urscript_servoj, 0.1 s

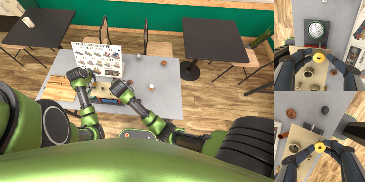R joints -54 7 103 -16 -74 -156, 390 155 209, 0 -1 -100, -87 -49 0, 20, tips 0 -19 145, 12 18 147, -12 18 147. L joints 26 -3 111 17 -73 155, 463 372 180, -3 -2 -100, 100 0 -3, 38, tips 0 28 145, 12 -27 147, -12 -27 147. Torso joints 782. Base. Camera 92 9 957, 40 4 -91, 10 -100 0
servoj([-0.9445, 0.1292, 1.7964, -0.2879, -1.2847, -2.7259]) # right
rq_move(214) # right
set_thumb([0.000, -0.019, 0.145]) # right
set_index([0.012, 0.018, 0.147]) # right
set_middle([-0.012, 0.018, 0.147]) # right
servoj([0.4525, -0.0582, 1.9353, 0.3038, -1.2804, 2.6997]) # left
rq_move(179) # left
set_thumb([0.000, 0.028, 0.145]) # left
set_index([0.012, -0.027, 0.147]) # left
set_middle([-0.012, -0.027, 0.147]) # left
set_torso([0.782])
set_base([0.000, 0.000, 0.0000])

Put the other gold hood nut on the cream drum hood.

servoj([-0.9458, 0.1268, 1.7892, -0.2837, -1.2707, -2.7215]) # right
rq_move(244) # right
set_thumb([0.000, -0.004, 0.139]) # right
set_index([0.012, 0.005, 0.142]) # right
set_middle([-0.012, 0.007, 0.142]) # right
rq_move(178) # left
set_thumb([0.000, 0.029, 0.145]) # left
set_index([0.012, -0.028, 0.147]) # left
set_base([0.000, 0.000, 0.0002])
